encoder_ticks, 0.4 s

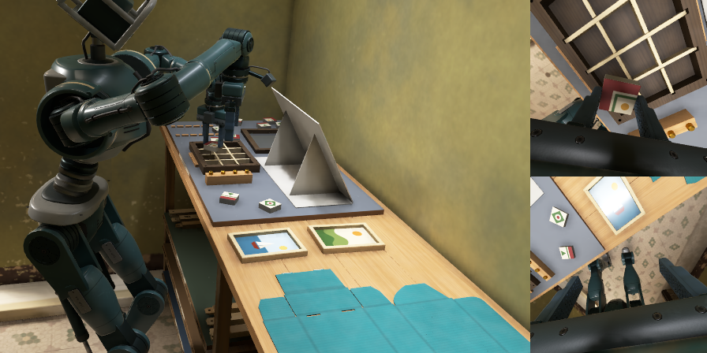R joints 117 36 -86 102 -64 103 -109, 398 -124 1175, 0 0 -100, 0 -100 0, 110. L joints 75 93 -79 133 -92 87 108, 296 360 964, 0 0 -100, 92 -39 0, 47. Torso joints 411. Base. Camera 508 -1411 1590, -1 92 -38, 100 5 8
3376,2452,1064,3214,1320,3222,807,110,2903,3105,1152,3565,1002,3035,3272,47,411,0,0,2048

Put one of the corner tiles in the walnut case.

3377,2451,1065,3213,1320,3223,806,110,2926,3294,1100,3506,1022,2995,3406,37,411,0,0,2048
